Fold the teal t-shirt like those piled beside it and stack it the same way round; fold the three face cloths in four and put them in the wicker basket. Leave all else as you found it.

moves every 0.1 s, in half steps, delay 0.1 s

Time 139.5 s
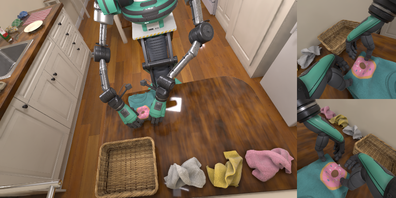C555 R453680337522595523548510413035t515522624i521572625m504572625r488573621l472574610e402631425 L471679339475595519532489594033t515477625i521429626m504429625r487429621l472427609e545623418

R502496498489500498500t500495500i500505500m500505500r500505500l500505500 L500498498490498500500t500507500i500493500m500493500r500493500l500493500
R502500498492500500500 L500498498492498500500
Rt500497500 L498500498494500499500
R500500500 L500500500
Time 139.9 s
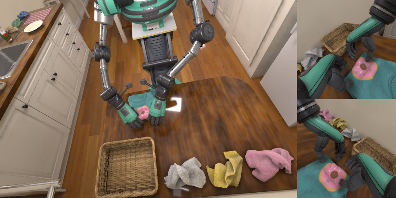C555 R453680336522596516548504412045t515517624i521577625m504577625r487577621l472579610e401633427 L471678338475596512530496595045t515483625i521423626m504423625r487423621l472420610e546625420

L500500502500500500500
hold
R500498500t500499500i500501500m500501500r500501500l500502500 L500498500m500499500r500499500l500499500
R500492500498502500500 L504490499498498498500
R498486502494502501500t500497500i500503500m500502500r500503500l500503500 L506480499497496496500t501502500i500499500m500499500r500498500l500499500
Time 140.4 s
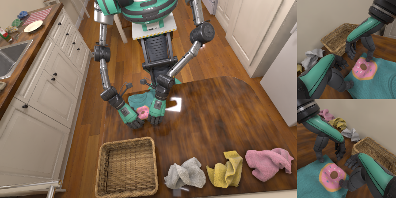C555 R453679336522596516548504412047t515516624i521578625m504578625r487578621l472581610e401633427 L471678338475596511530497595047t514484625i521422626m504422625r487422621l472419610e546625420

R499482504494504501500m500502500r500502500 L508474498497494496500m500499500r500499500
R499478504494504501500t500497500m500502500r500502500 L510470498495494495500t500502500i500498500m500498500r500498500l500498500
R499474504493504503500t500498500i500502500m500502500r500502500l500502500 L512468498495494495500
R499474504491504504500t500498500i500502500m500503500r500503500 L515468495495494495500t500501500i500498500
